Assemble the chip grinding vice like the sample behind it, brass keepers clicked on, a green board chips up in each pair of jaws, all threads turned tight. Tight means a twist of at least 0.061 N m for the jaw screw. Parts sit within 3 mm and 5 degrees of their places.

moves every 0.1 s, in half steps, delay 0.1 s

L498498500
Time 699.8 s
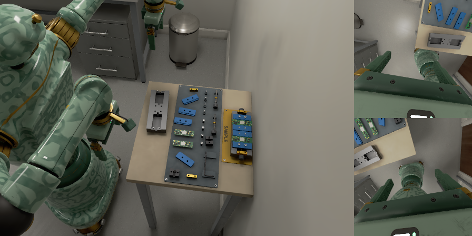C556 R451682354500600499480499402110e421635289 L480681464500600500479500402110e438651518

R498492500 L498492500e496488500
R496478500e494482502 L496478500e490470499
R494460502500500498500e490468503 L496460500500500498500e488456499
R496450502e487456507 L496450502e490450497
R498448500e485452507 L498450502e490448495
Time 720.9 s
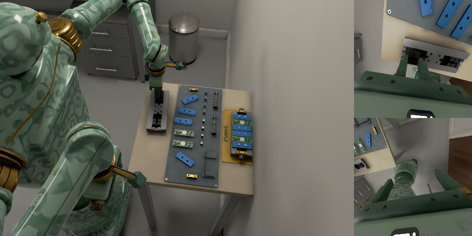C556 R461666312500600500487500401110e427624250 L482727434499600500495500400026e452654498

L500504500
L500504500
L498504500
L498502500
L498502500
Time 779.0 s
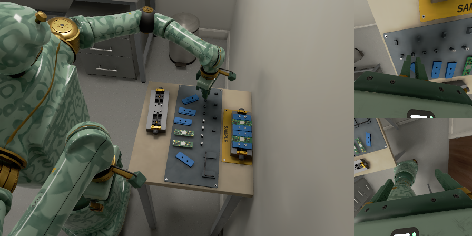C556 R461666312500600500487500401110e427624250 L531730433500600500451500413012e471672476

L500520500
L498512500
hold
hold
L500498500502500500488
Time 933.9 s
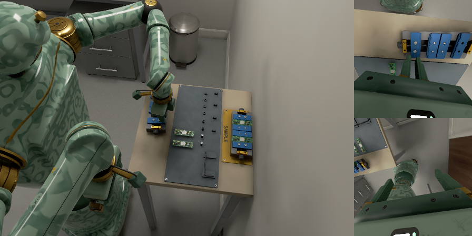C556 R461666312500600500487500401110e427624250 L492723400500600500528500596015e477658469

L609498465500524500500
L605502466500524498500
L598504467498522498500
L581510472498516498500
L553520482
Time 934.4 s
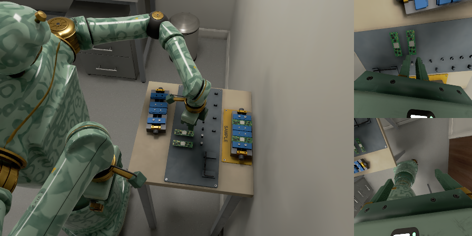C556 R461666312500600499487499401110e427624250 L520723390499600500548501588015e484663452

L528520490
L509514497
L502510500
hold
L498504500
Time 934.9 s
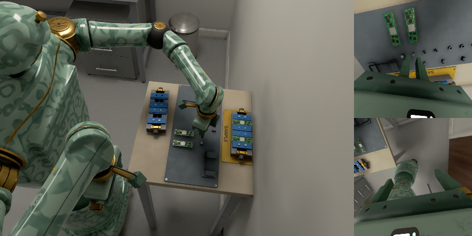C556 R461666312500600500487500401110e427624250 L525727388500600500549500587015e484665449

hold
hold
hold
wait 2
L500512502
L500524502
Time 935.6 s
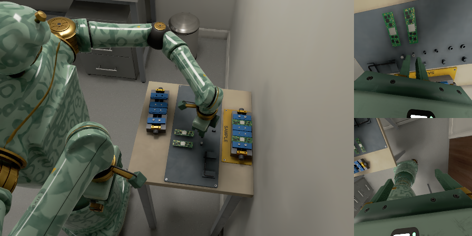C556 R461666312500600500487500401110e427624250 L525728388501600499549500587015e484666449

L498524502
L498518502
L498512502
L500504500500502500485
hold
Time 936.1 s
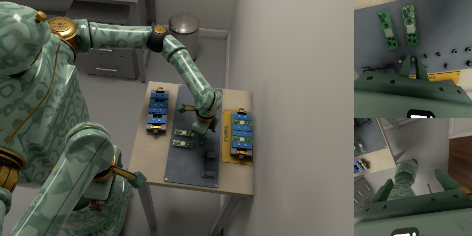C556 R461666312500600500487500401110e427624250 L525733389500600499549500587015e483669448

L498498500500500500500
L498498500
hold
hold
L500496500
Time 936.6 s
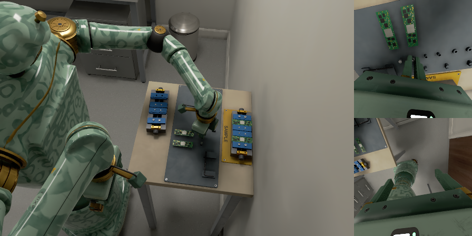C556 R461666312500600500487500401110e427624250 L525733389500600500549500587007e483669448

L500480500
L498462502
L495448505500502500500
L488440514500506500500
L468452537502518500500
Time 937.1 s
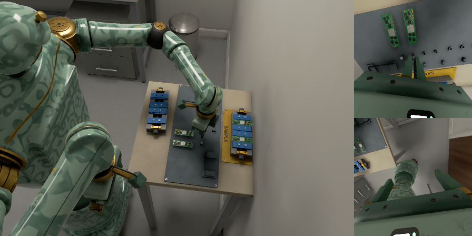C556 R461666312500600500487500401110e427624250 L524724389501600499550500586007e484663452

L448472559502532500500
L434488573500548502500
L429496580500558502500e457500592
L426500581502562502500
L426500583502564502500
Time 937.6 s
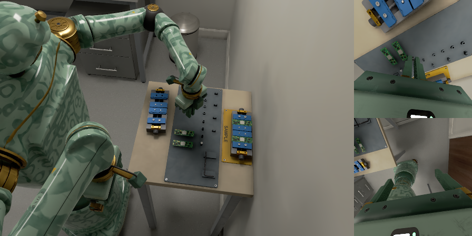C556 R461666312500600500487500401110e427624250 L509719407502600499580499559007e474662475

L426500581502562502500
L426502583502560502500
L431504576502548502500
L439506567502536502500
L458514548502520502500
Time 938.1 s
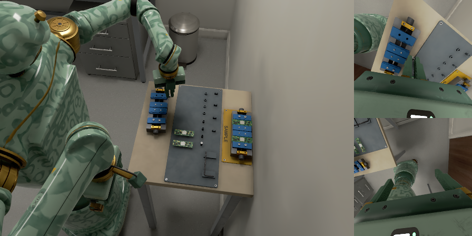C556 R461666312500600500487500401110e427624250 L490719429501600499599499512007e455663496

L475520528
L488518512
L495512503500502500500
L498508500
L500506500
